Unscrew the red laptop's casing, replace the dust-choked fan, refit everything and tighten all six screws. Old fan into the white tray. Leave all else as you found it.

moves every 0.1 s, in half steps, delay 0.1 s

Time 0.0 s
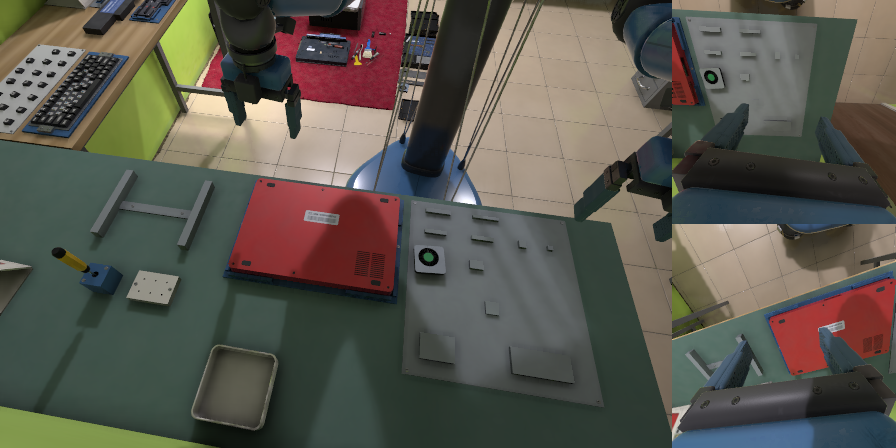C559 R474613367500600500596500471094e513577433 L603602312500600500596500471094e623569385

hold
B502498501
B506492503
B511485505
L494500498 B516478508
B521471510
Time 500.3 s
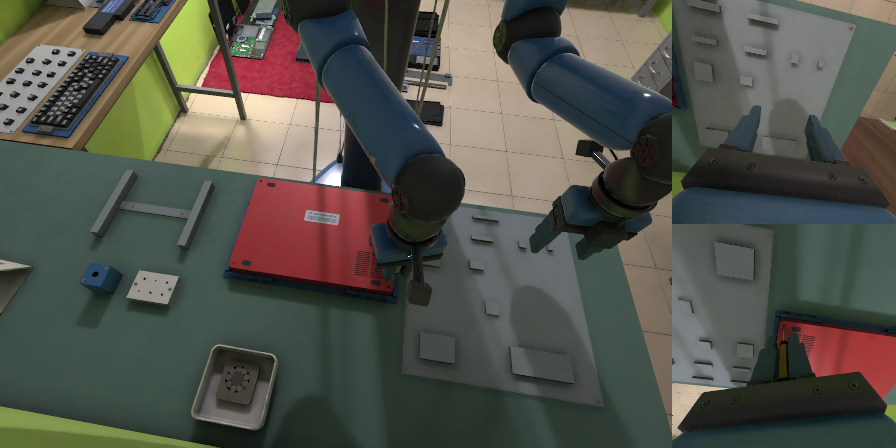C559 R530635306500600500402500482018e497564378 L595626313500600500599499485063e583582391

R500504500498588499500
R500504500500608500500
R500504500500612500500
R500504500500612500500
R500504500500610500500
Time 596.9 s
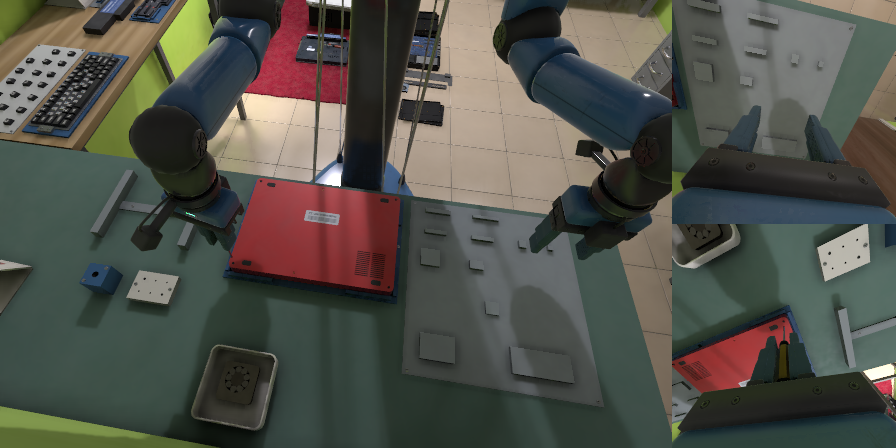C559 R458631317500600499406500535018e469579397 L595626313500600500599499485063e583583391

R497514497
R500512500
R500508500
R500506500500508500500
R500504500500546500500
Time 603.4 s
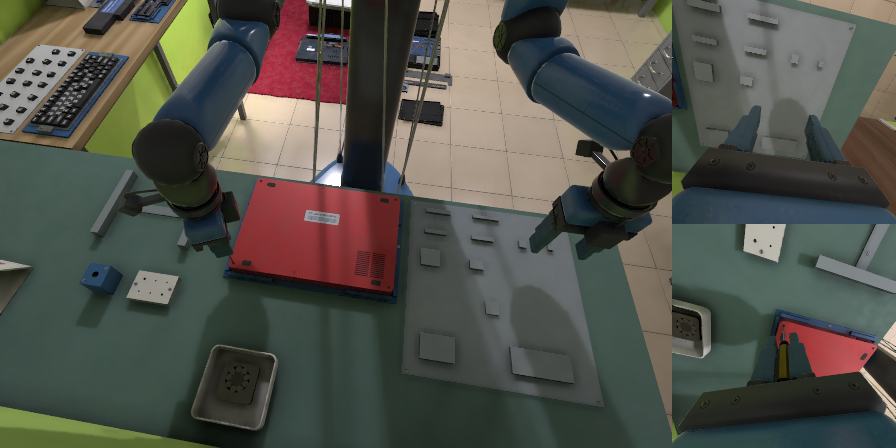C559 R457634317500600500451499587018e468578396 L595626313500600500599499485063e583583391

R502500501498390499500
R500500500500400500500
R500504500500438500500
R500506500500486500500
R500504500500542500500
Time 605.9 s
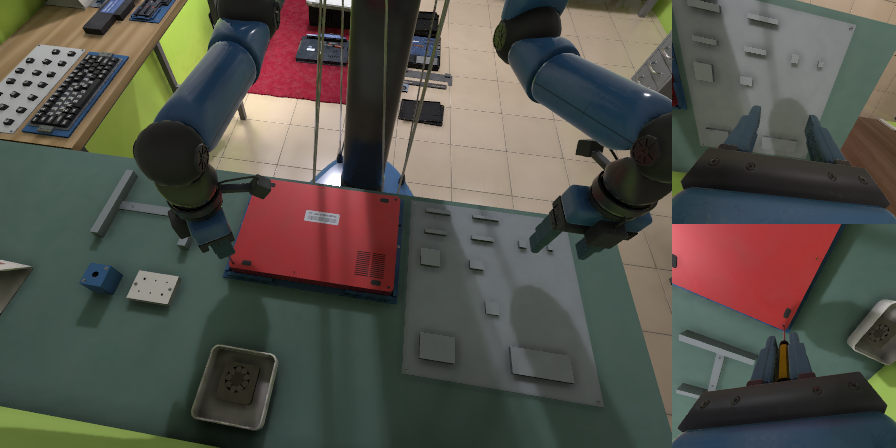C559 R457635317500600500536500407018e468578396 L595626313500600500599500485063e583583391

R499504502502612501500
R499504502502612501500
R499504502502612501500
R499504502500612500500
R499504502500612500500
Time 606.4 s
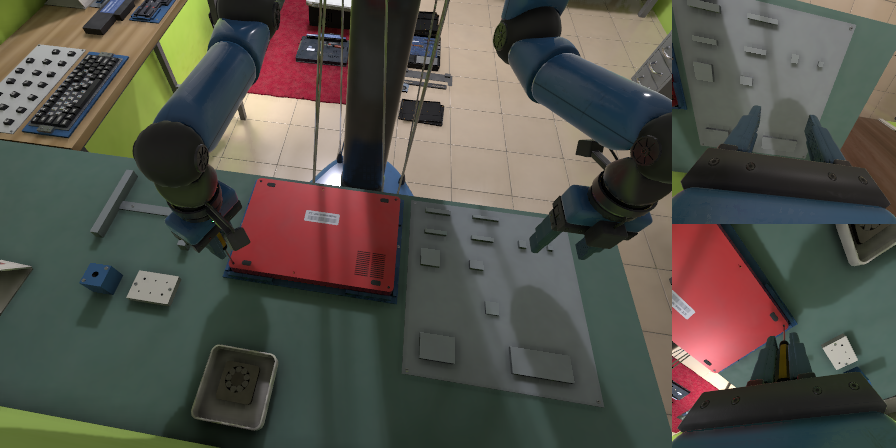C559 R457635317500600500429500429018e468578396 L595626313500600500599500485063e583583391

R499504502500612500500
R499504502502604501500
R499504502502566501500
hold
hold
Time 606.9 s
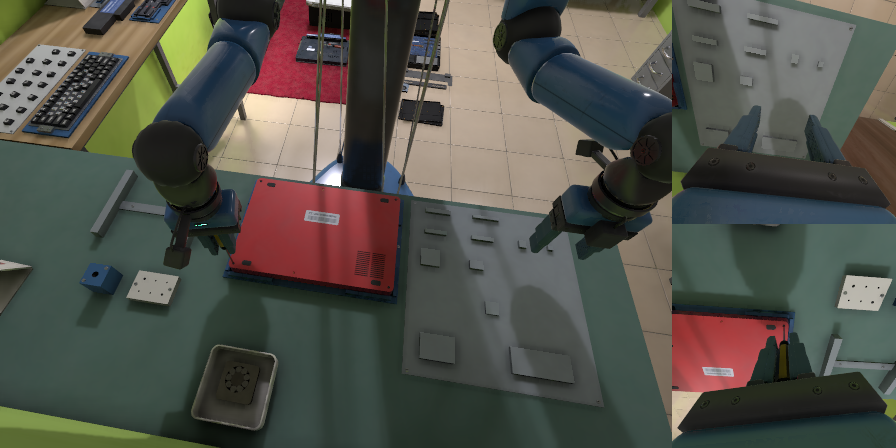C559 R457635317500600500400500491018e468578396 L595626313500600500599500485063e583583391

hold
R499498502
R499494502500494500500
R500494500500456500500
R500498500500414500500
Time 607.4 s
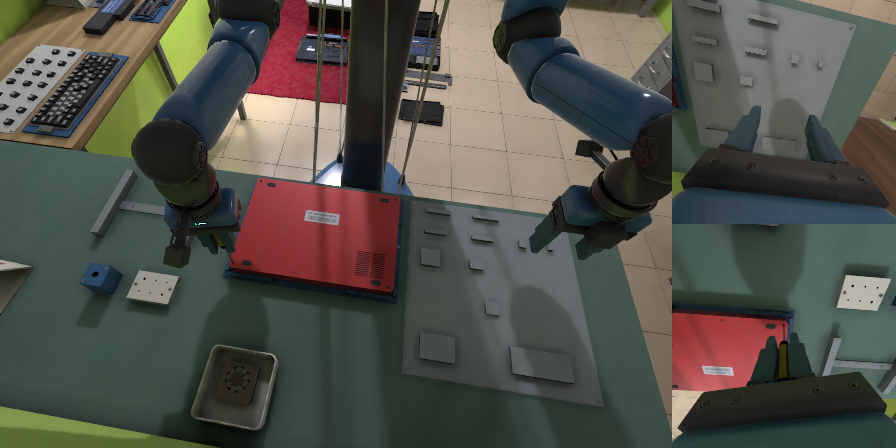C559 R457634317500600500403500477018e468578396 L595626313500600500599499485063e583583391

R500500500500396500500
R500500500500392500500
R500498500500390500500
R500498500500390500500
R500500500500392500500
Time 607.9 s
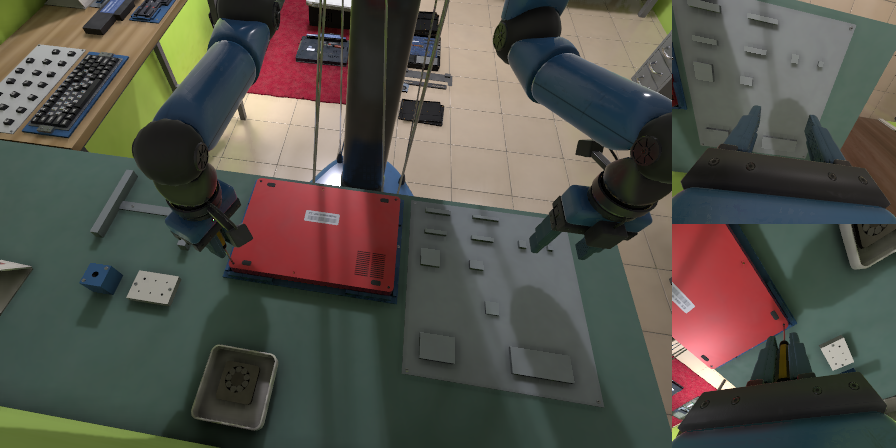C559 R457634317500600500469500405018e468578396 L595626313500600500599499485063e583583391

R500500500501392498500
R500500500501390498500
R500498500500390500500
R500498500500390500500
R500500500500392500500
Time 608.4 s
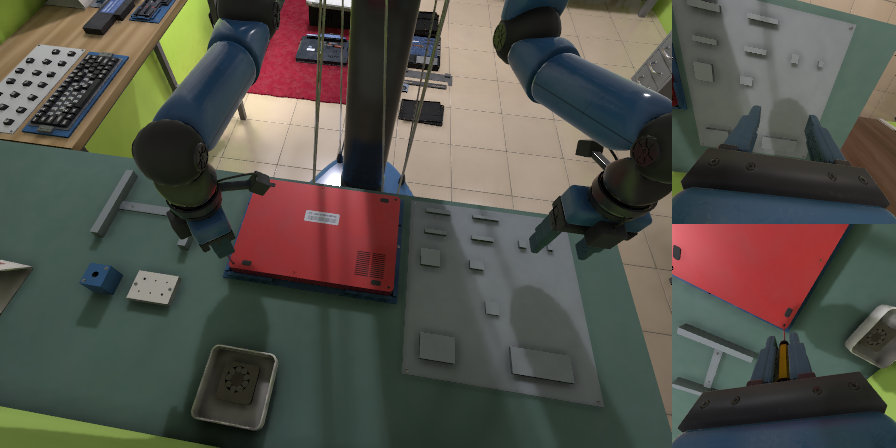C559 R457634317500600500567500426018e468578396 L595626313500600500599499485063e583583391

R500500500501392498500
R501500503501390498500
R500498500500390500500
R500500500500390500500
R500500500500392500500
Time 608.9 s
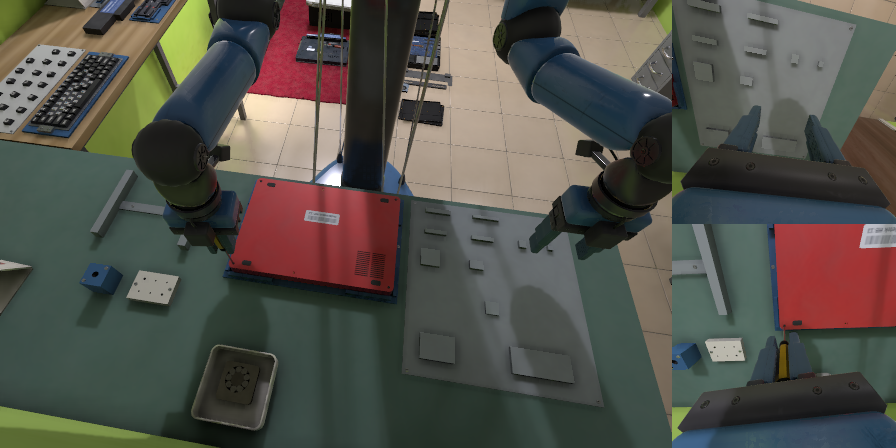C559 R457634317500600501598500520018e468578395 L595626313500600500599499485063e583583391

R502498501498392499500
R502498501498392499500
R499500502500390500500
R499500502500390500500
R500498500500392500500
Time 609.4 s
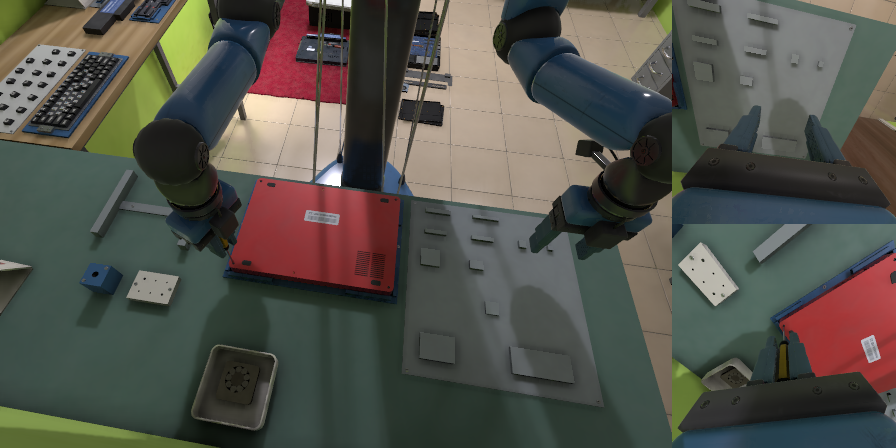C559 R457634317500600500541500591018e468578396 L595626313500600500599499485063e583583391

R500498500500392500500
R500500500500390500500
R500500500500390500500
R500500500500390500500
R500500500500392500500
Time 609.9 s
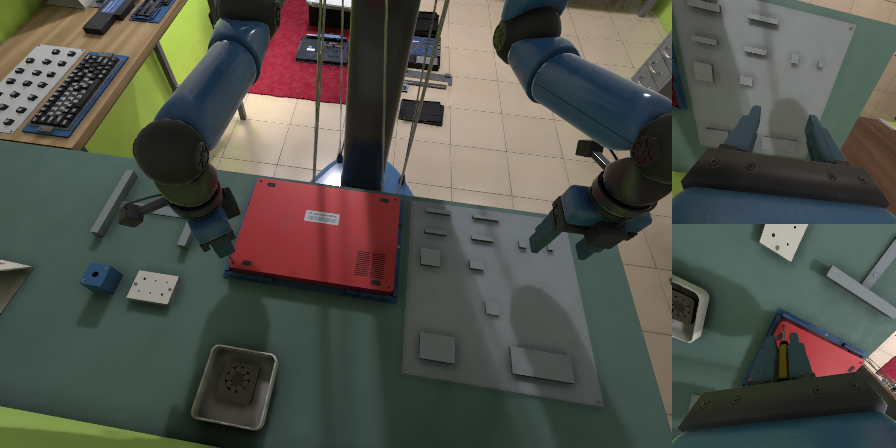C559 R457634317500600500434500575018e468578396 L595626313500600500599499485063e583583391

R500502500500398500500
R499504502500436500500
R499504502500486500500
R500504500500544500500
R500504500500588500500
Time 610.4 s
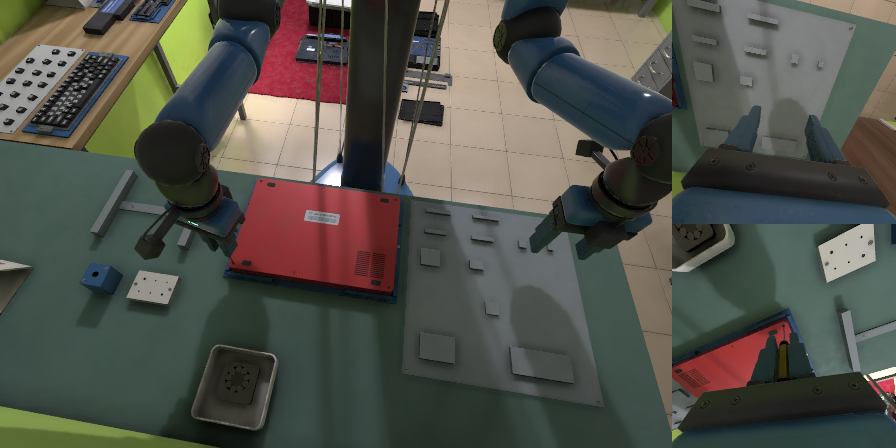C559 R457635317500600500409500542018e468578396 L595626313500600500599500485063e583583391

R500504500500606500500
R500504500500610500500
R500504500500612500500
R500504500500612500500
R500504500500612500500
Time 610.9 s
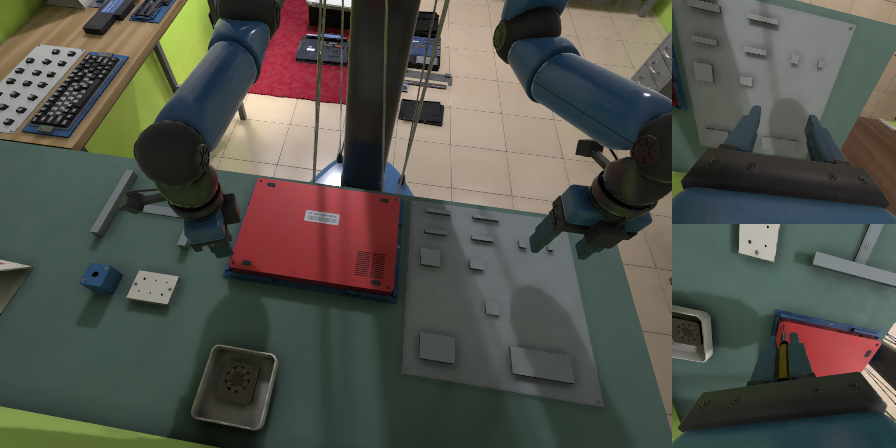C559 R457635317500600500496500600018e468578396 L595626313500600500599500485063e583583391

R500504500500612500500
R498504499500610500500
R498504499500610500500
R498504499499612502500
R500504500499612502500
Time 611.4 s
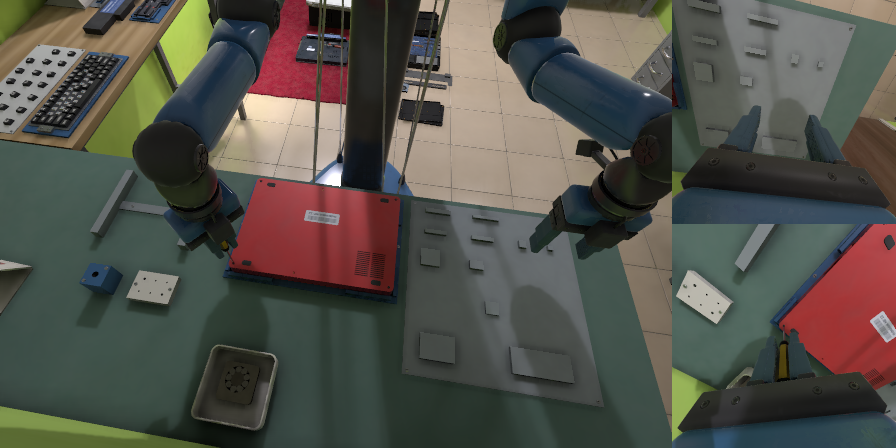C559 R457635317500600500584500554018e468578396 L595626314500600500599500485063e583583391

R499504502500610500500
R499504502500610500500
R499504502502612501500
R500504500502612501500
R499504502500612500500
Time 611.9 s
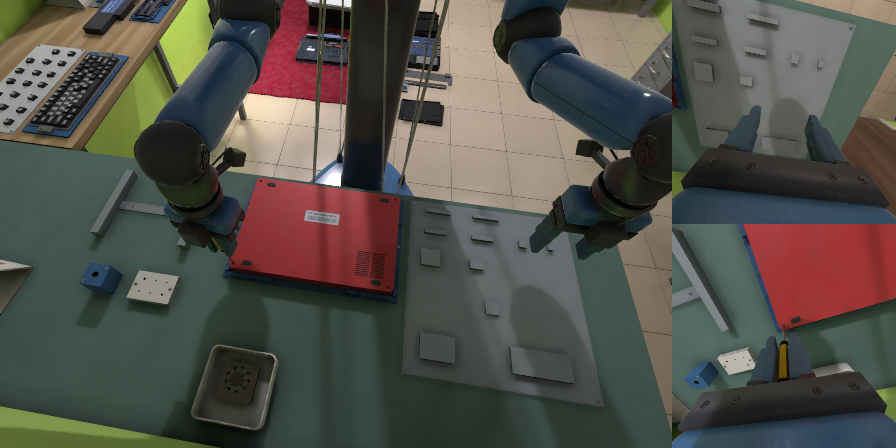C559 R457635317500600500589500454018e468578396 L595626313500600500599500485063e583583391

R499504502500610500500
R497504501500610500500
R497504501500612500500
R499504502500612500500
R499504502502612501500
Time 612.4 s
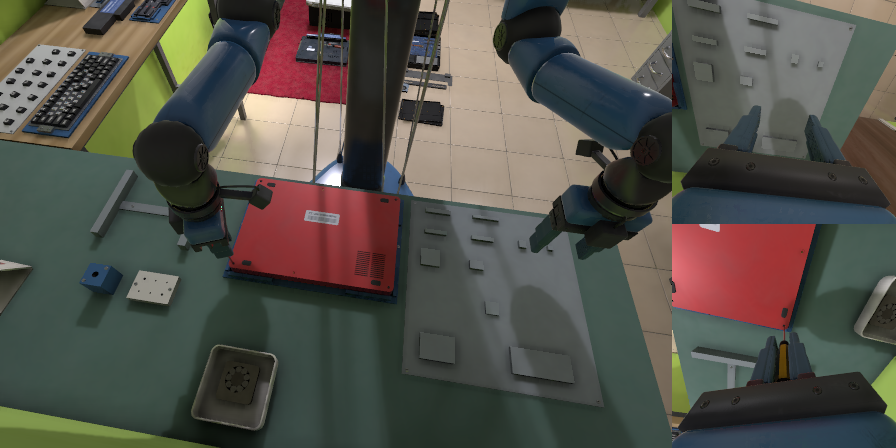C559 R457635317500600500505500400018e468578396 L595626313500600500599500485063e583583391

R499504502502612501500
R499504502500612500500
R499504502499610502500
R499504502502610501500
R499504502502612501500
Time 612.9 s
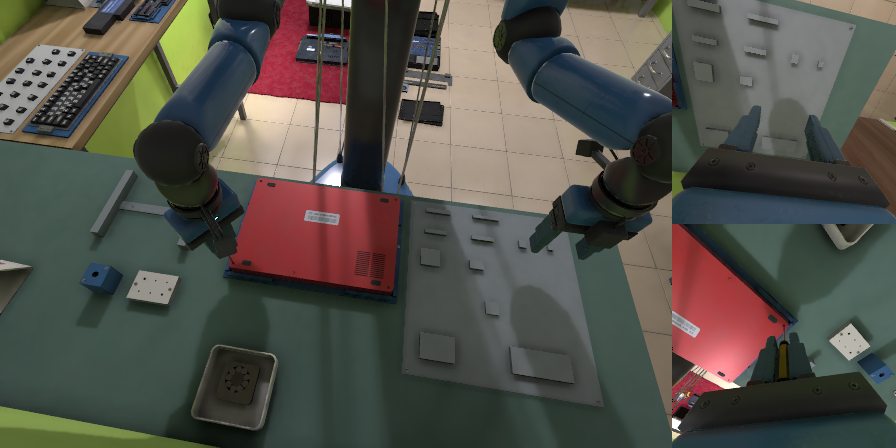C559 R457635317500600500416500445018e468578396 L595626314500600500599500485063e583583391

R499504502500604500500
R499504502499566502500
hold
hold
hold
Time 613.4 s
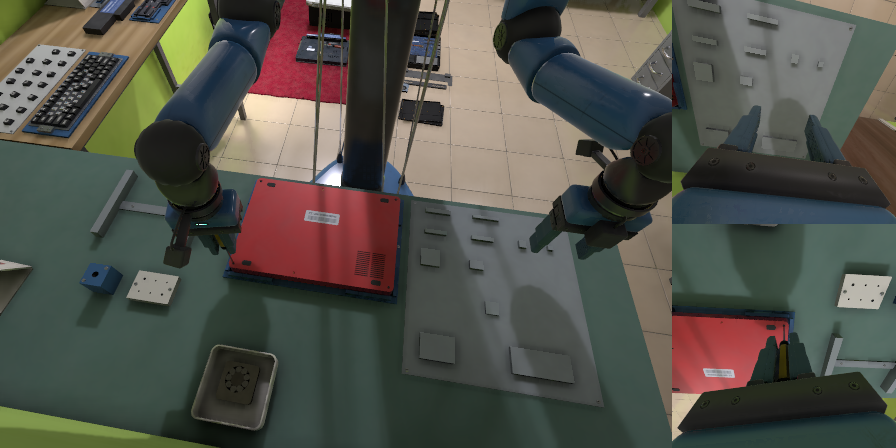C559 R457635317500600499400500492018e468579396 L595626314500600500599500485063e583583391

R500498500
R500494500502494501500
R498494499500456500500
R498498499501414498500
R499500502501394498500
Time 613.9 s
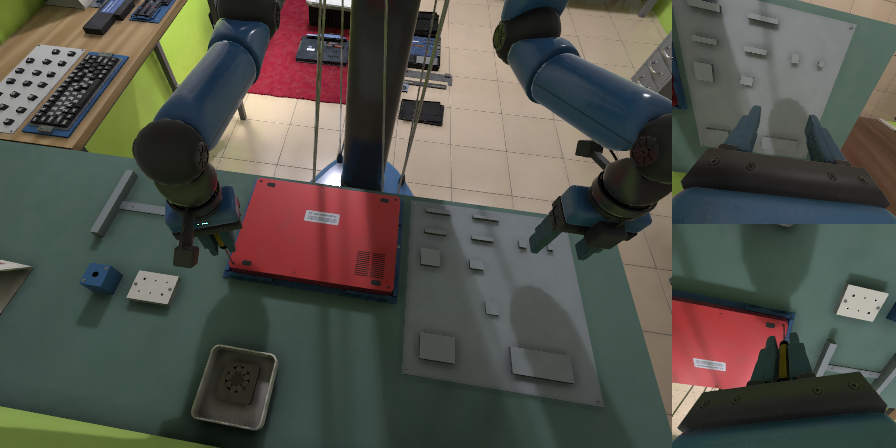C559 R457634317500600500409500459018e468578396 L595626313500600500599499485063e583583391

R502498501500390500500
R500498500500392500500
R500500500500392500500
R500500500500390500500
R500500500501390498500
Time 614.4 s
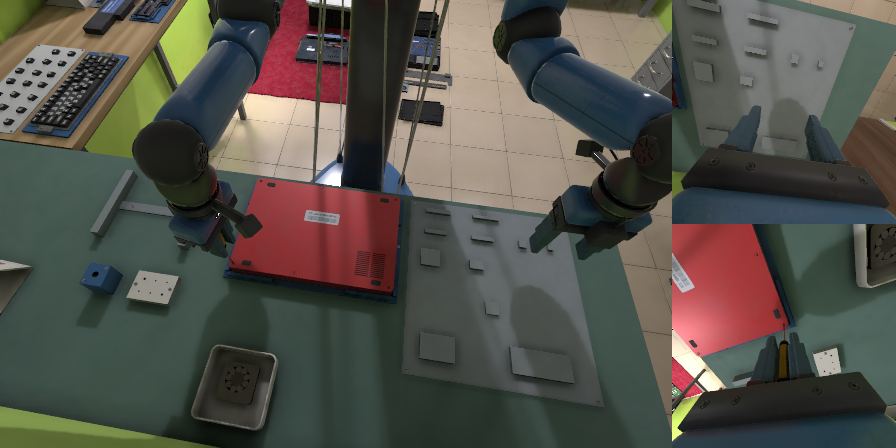C559 R457634317500600500479500402018e468578396 L595626313500600500599499485063e583583391

R500498500501390498500
R500498500500392500500
R500500500500392500500
R500500500500390500500
R500500500500390500500
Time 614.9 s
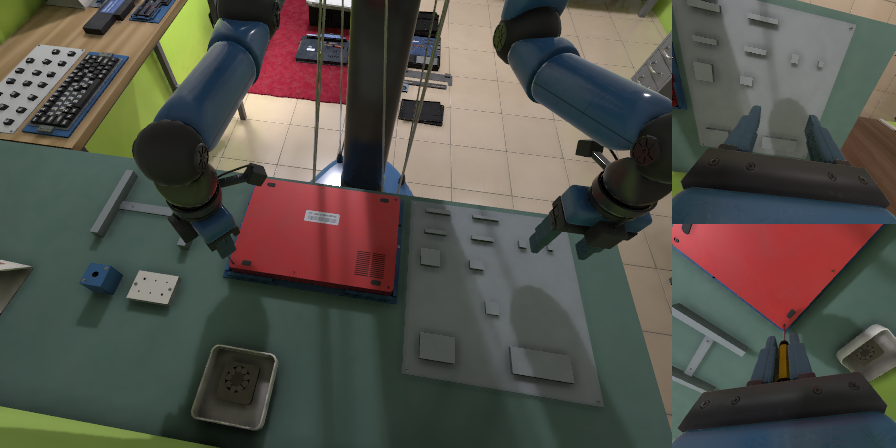C559 R457634317500600500581500441018e468578396 L595626313500600500599499485063e583583391

R501500503501392498500
R501498503501392498500
R500498500500390500500
R500500500500390500500
R500500500500392500500
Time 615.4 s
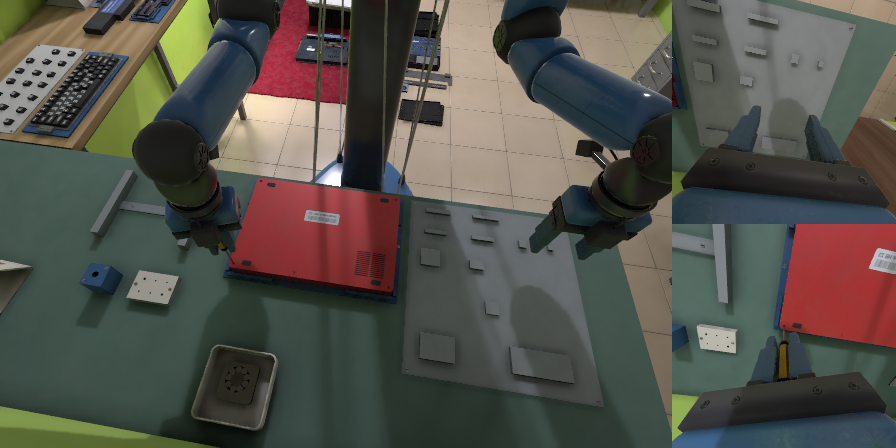C559 R457634317500600501592500540018e468578396 L595626313500600500599499485063e583583391

R500498500498392499500
R500498500498390499500
R500500500500390500500
R500500500500392500500
R500498500500392500500
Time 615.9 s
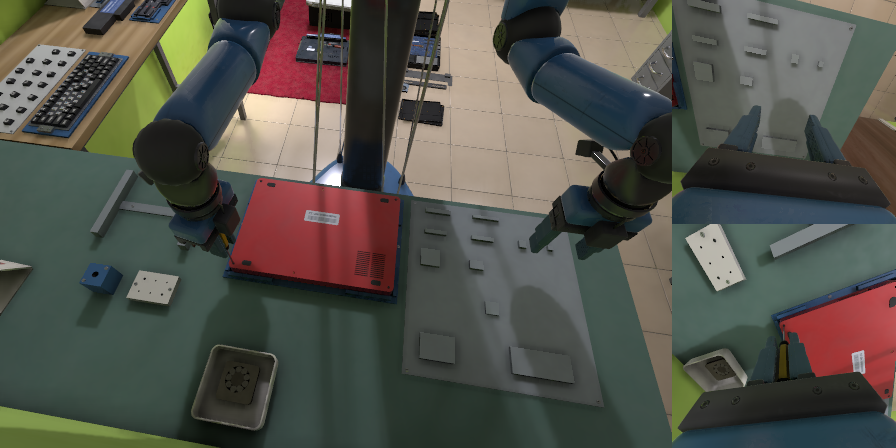C559 R457634317500600500512500599018e468578396 L595626313500600500599499485063e583583391

R499498502500390500500
R499500502500390500500
R500502500500392500500
R500502500500392500500
R500500500500398500500
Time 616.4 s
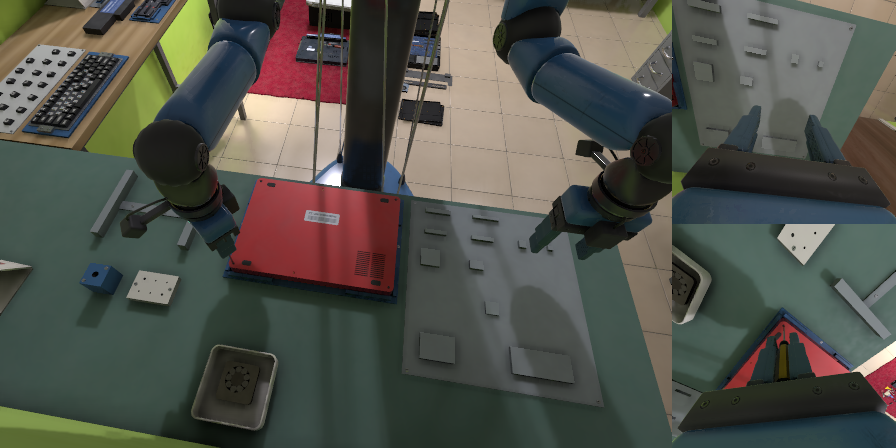C559 R457634317500600500427500568018e468578396 L595626313500600500599499485063e583583391

R499502502500436500500
R502506501500486500500
R502504501500544500500
R500504500500588500500
R500504500501606498500
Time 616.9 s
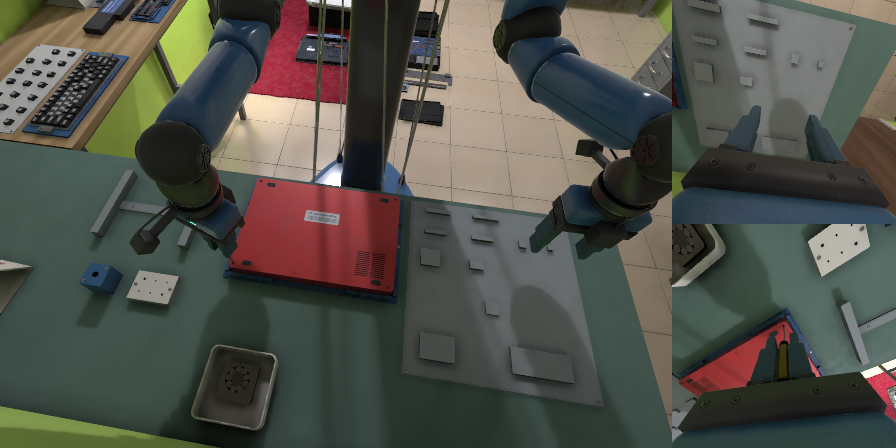C559 R457635317499600500418499557018e468578396 L595626314500600500599499485063e583582391

R500504500500610500500
R500504500500612500500
R500504500500612500500
R500504500499612502500
R500504500499610502500
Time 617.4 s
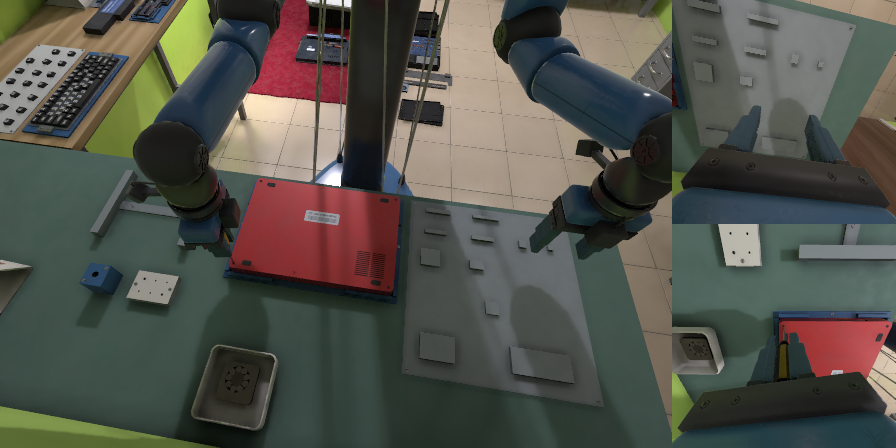C559 R457635317500600500507500600018e468578396 L595626314500600500599500485063e583583391

R498504499500610500500
R498504499500612500500
R498504499500612500500
R498504499499612502500
R498504499499612502500
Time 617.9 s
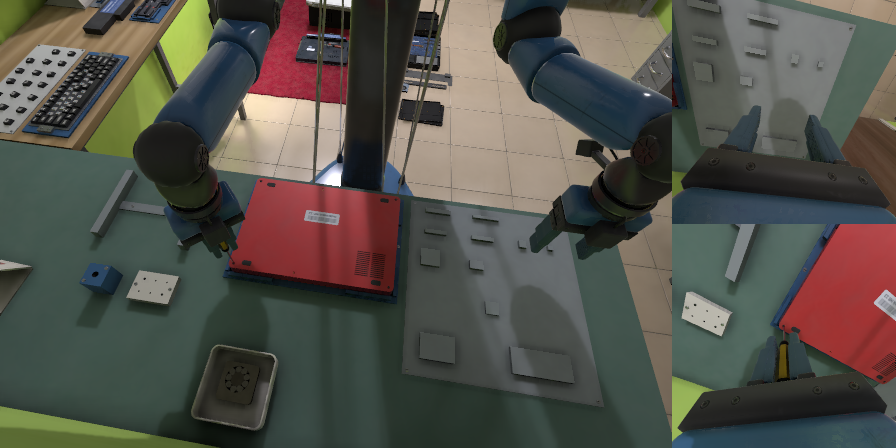C559 R457635317500600500594500535018e468578396 L595626313500600500599500485063e583583391

R499504502500612500500
R499504502500612500500
R499504502500610500500
R499504502502610501500
R499504502502612501500
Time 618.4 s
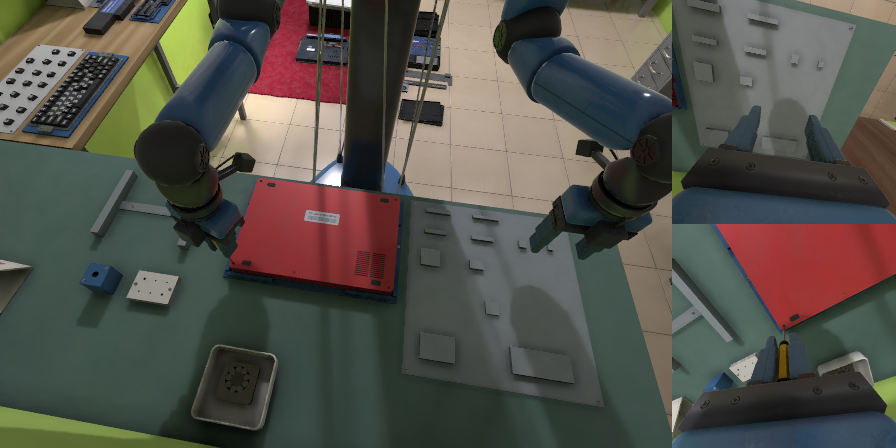C559 R457635317500600500584500445018e468578396 L595626313500600500599500485063e583583391

R499504502500612500500
R499504502500612500500
R499504502500612500500
R499504502500612500500
R499504502500610500500
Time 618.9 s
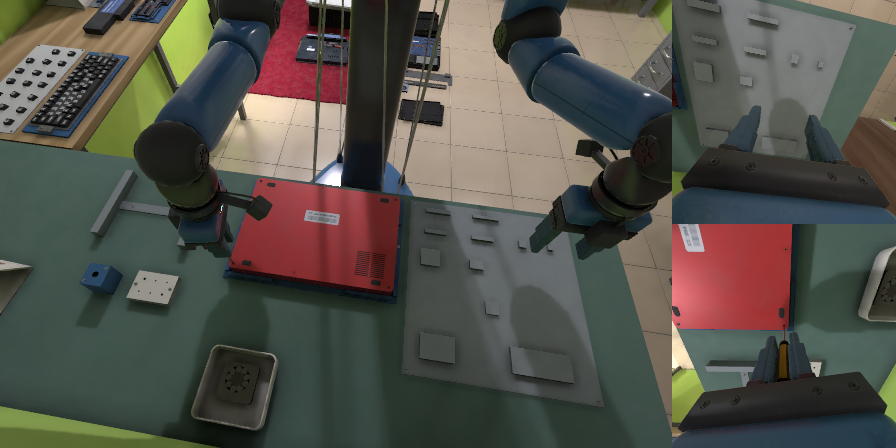C559 R457635317500600500484500401018e468578396 L595626313500600500599500485063e583583391

R500504500502610501500
R500504500502612501500
R499504502500612500500
R499504502500612500500
R499504502500604500500
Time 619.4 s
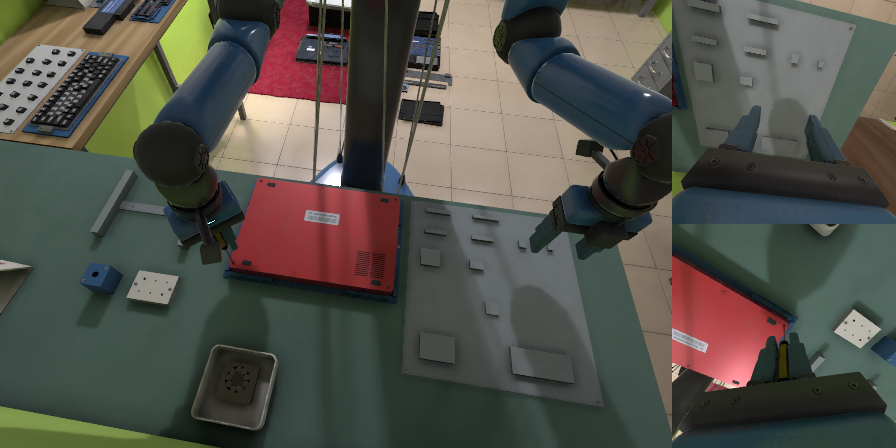C559 R457635317500600500407500464018e468578396 L595626313500600500599500485063e583583391

R499504502499564502500
R499504502500524500500
R500504500502506501500
hold
hold
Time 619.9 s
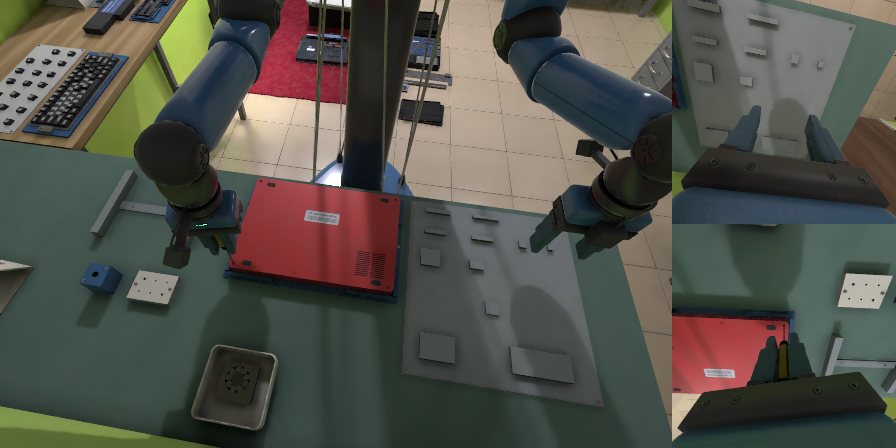C559 R457635317500600500400500492018e468578396 L595626313500600500599500485063e583583391

R497498501
R497494501500492500500
R500494500500454500500
R500498500500414500500
R500500500500396500500
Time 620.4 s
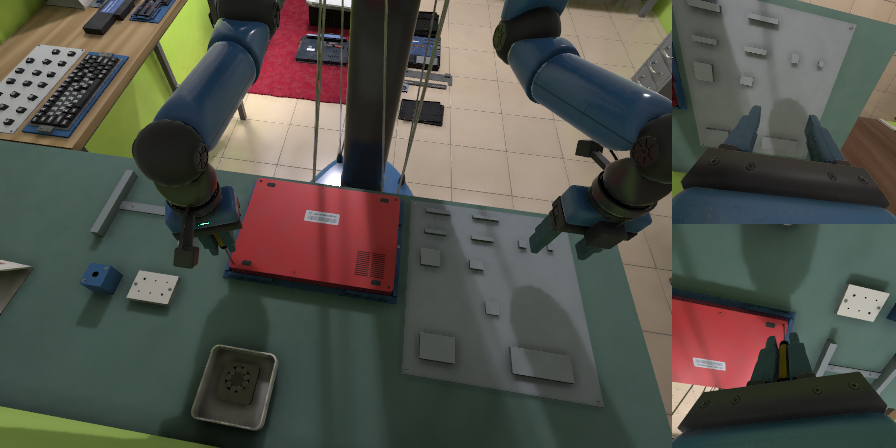C559 R457634317500600500409500459018e468578396 L595626313500600500599499485063e583583391

R500498500500392500500
R500498500501390498500
R500500500501390498500
R500500500498392499500
R500500500498392499500
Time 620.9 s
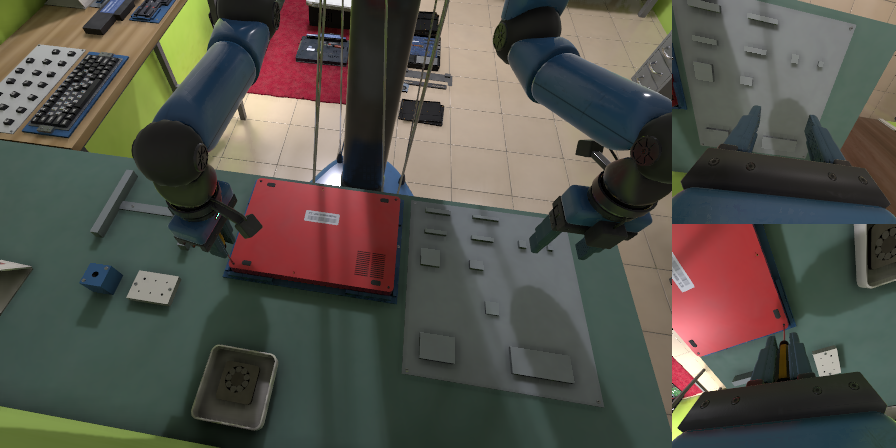C559 R457634317500600500489500401018e468578396 L595626313500600500599499485063e583583391

R500500500500390500500
R500498500502390501500
R500498500500392500500
R500500500501390498500
R499500502500390500500
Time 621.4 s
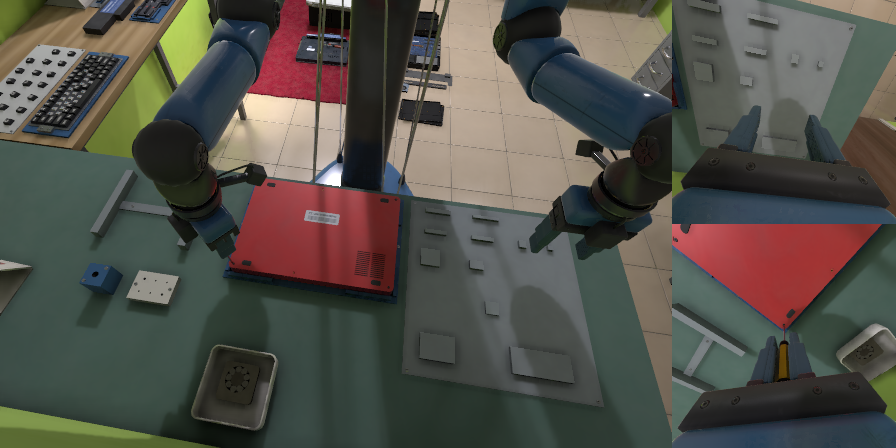C559 R457634317500600500574500433018e468578396 L595626313500600500599500485063e583583391

R500498500500392500500
R502500501500392500500
R502500501500390500500
R500500500500390500500
R500498500500390500500
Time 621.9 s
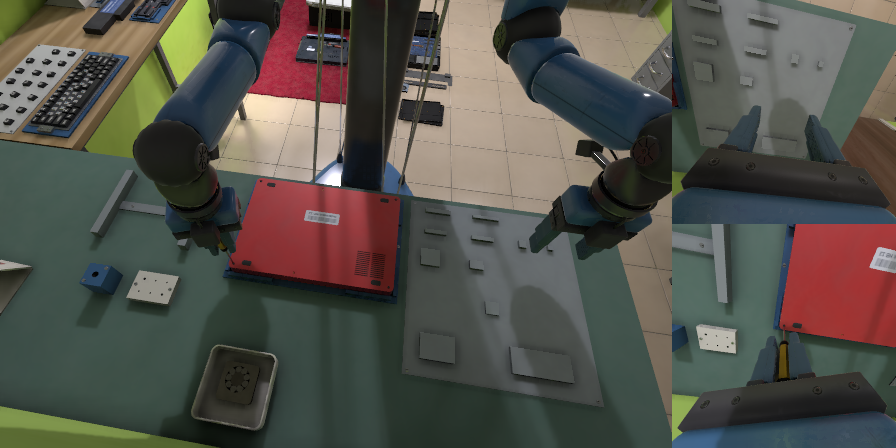C559 R457634317500600500592500540018e468578396 L595626313500600500599499485063e583583391

R500498500500392500500
R499500502500392500500
R499500502500392500500
R500498500500390500500
R500498500500390500500
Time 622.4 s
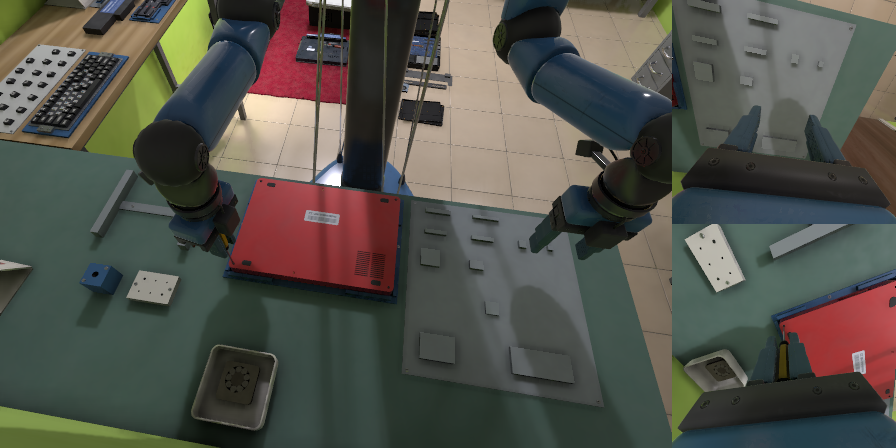C559 R457634317500600500512500599018e468578396 L595626313500600500599499485063e583583391

R502500501501392498500
R502500501501392498500
R500500500498390499500
R499500502498390499500
R499502502500398500500
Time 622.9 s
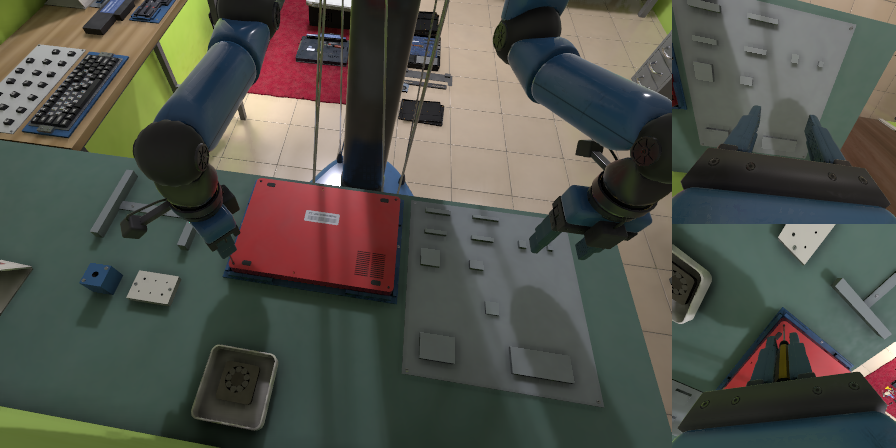C559 R457634317500600500420500560018e468578396 L595626313500600500599499485063e583583391

R500504500500438500500
R500504500500486500500
R500504500500542500500
R500504500500588500500
R500504500500608500500
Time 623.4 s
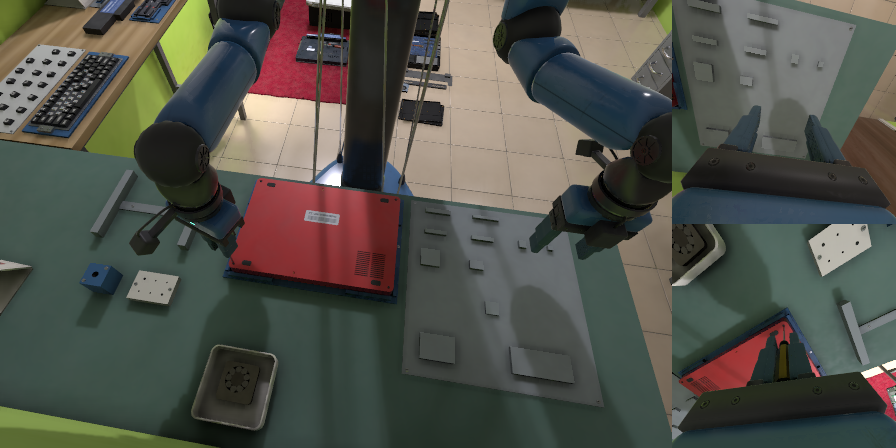C559 R457635317500600500424500564018e468578396 L595626314500600500599500485063e583582391

R500504500500610500500
R500504500500610500500
R498504499500612500500
R498504499499612502500
R498504499499612502500
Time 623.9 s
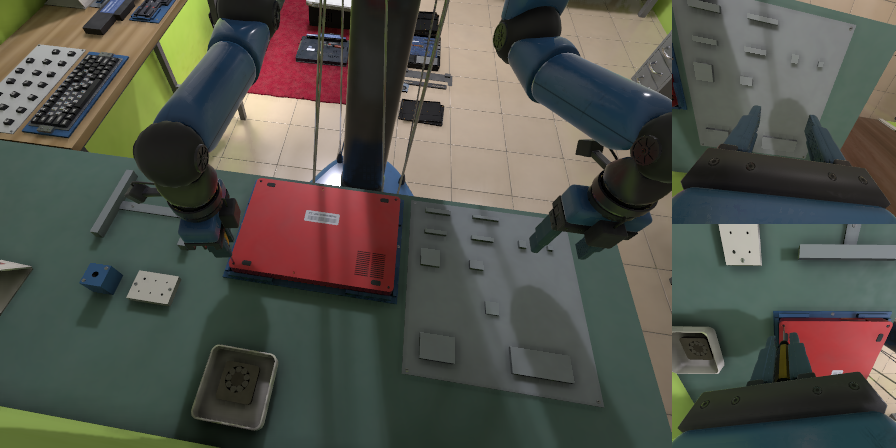C559 R457635317500600500517500599018e468578396 L595626314500600500599500485063e583583391

R500504500500612500500
R500504500500610500500
R500504500500610500500
R500504500500612500500
R499504502500612500500
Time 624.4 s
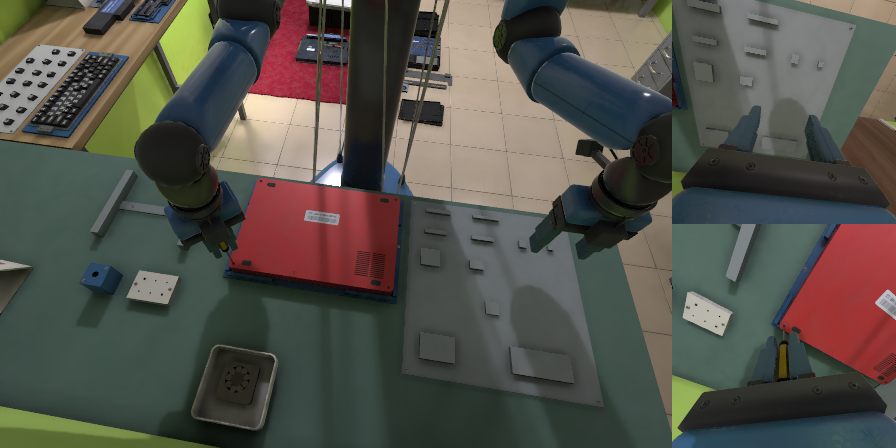C559 R457635317500600500594500535018e468578396 L595626313500600500599500485063e583583391

R499504502500610500500
R499504502500612500500
R499504502501612498500
R499504502501612498500
R497504501502612501500
